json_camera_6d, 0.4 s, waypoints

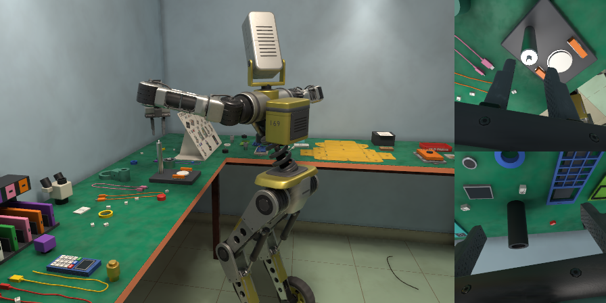R 266 -134 2161, 3 64 77, -100 5 -1, 110. L -320 -90 1563, 1 96 26, 94 -10 32, 35. Base. Camera 540, -1 -97 -26
{"right": {"position": [0.266, -0.134, 2.161], "rotation": [0.042, 0.769, -0.638, -0.999, 0.049, -0.006], "gripper": 0.110}, "left": {"position": [-0.320, -0.090, 1.563], "rotation": [-0.330, -0.244, 0.912, 0.944, -0.097, 0.315], "gripper": 0.035}, "base": [0.000, 0.000, 0.000]}

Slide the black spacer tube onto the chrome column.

{"right": {"position": [0.291, -0.141, 2.185], "rotation": [0.031, 0.778, -0.628, -0.999, 0.041, 0.002], "gripper": 0.110}, "left": {"position": [-0.320, -0.090, 1.563], "rotation": [-0.324, -0.244, 0.914, 0.946, -0.096, 0.309], "gripper": 0.035}, "base": [0.000, 0.000, 0.000]}
